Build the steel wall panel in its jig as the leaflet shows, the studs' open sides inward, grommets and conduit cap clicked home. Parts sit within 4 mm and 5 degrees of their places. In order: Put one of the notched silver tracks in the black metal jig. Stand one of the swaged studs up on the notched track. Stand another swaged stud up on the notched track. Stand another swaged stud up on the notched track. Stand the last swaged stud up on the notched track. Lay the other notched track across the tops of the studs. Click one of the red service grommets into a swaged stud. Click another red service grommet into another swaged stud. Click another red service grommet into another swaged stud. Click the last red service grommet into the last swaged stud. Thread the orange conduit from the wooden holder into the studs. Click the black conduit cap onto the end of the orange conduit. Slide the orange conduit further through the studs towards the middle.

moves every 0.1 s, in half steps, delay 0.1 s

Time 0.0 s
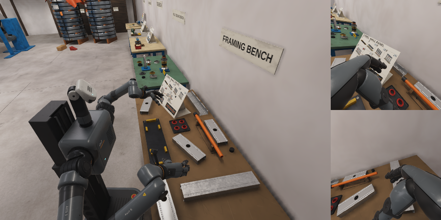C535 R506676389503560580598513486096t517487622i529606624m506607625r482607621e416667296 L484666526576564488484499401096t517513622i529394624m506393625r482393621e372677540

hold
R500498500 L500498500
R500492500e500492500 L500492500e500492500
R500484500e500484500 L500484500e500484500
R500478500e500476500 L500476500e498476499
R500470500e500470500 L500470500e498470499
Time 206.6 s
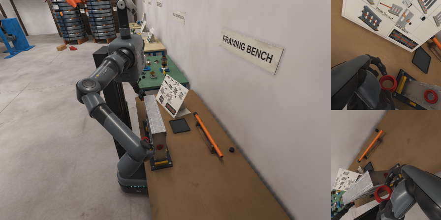C535 R467652402474511596561579507023t517518608i526572609m506544568r487541560e415584411 L440706594520533408449423461023t517481608i526427610m506455566r487458559e415590658

L500500500t501496499i499505498r500500499
Lt501497499i499504498m500500501r500501501 B500500501
Lm500500502r500501502 B500500506
Lm500500503r500501502 B500500515
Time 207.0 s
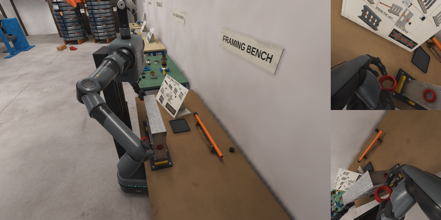C535 R467652402474511596561579507023t517518608i526572609m506544568r487541560e415584411 L440706593520533408449423461023t517481608i526427610m506455564r486457557e415590658

B500500528
R502500501 B500500539
R503500502 L499500502500498500500 B500500549
B500500557
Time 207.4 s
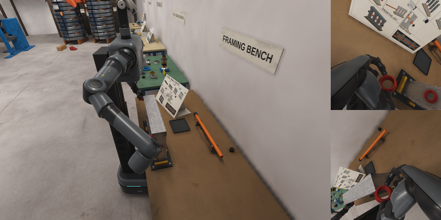C535 R477652405468511594560579512023t517518608i526572609m506544568r487541560e424584411 L436706594527533409452423458023t517481608i526427609m506455567r487458559e406590657

B500500564
B500500570
R502500501 B500500574
B500500578
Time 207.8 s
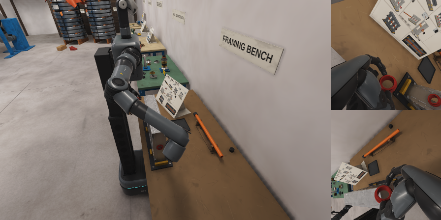C535 R501652418451511586557579523023t517518608i526572609m506544568r487541560e447584414 L425706596544533416461423449023t517481608i526427609m506455567r487458559e384590652

B500500580
B500500581
B500500579
B500500575
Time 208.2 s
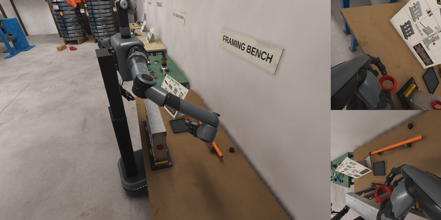C535 R527652440432511572550579535023t517518608i526572609m506544568r487541560e476584423 L411706595562533429474423441023t517481608i526427609m506455567r487458559e358590640

B500500570
B500500563
B500500556
R498498499 B500500547
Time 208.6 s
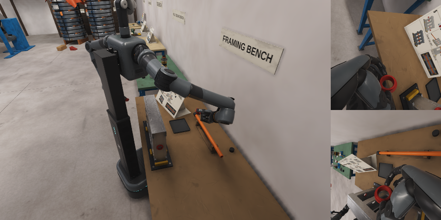C535 R546652465418511556541579545023t517518608i526572609m506544568r487541560e499584437 L399706591576533444487423437023t517481608i526427609m506455567r487458559e338590624

Rt499504499i500497499 B500500537
B500500526
R499500497 B500500515
L502500501 B499500505
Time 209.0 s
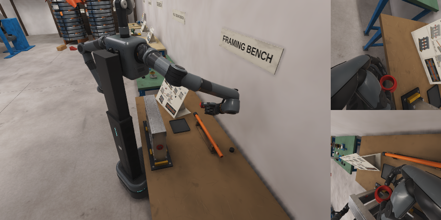C535 R553652479412511546535579550023t516519608i526572609m506544568r487541560e510584447 L393706588582533453494423436023t517481608i526427609m506455567r487458559e328590613

B492500496
B481500489
B469501483
B459501478
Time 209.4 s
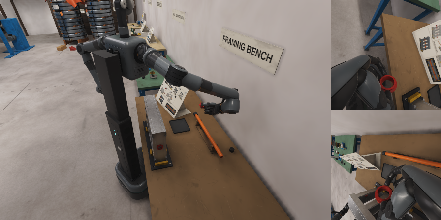C535 R551653477412511546535580549023t516519608i526572609m506544568r487541560e508584444 L392706587582533453495423436023t517481608i526427609m506455567r487458559e326590611

R490498490 B450501474
B442502472
R497500498t502503499 B437502468
L500500500500502500500 B435502467
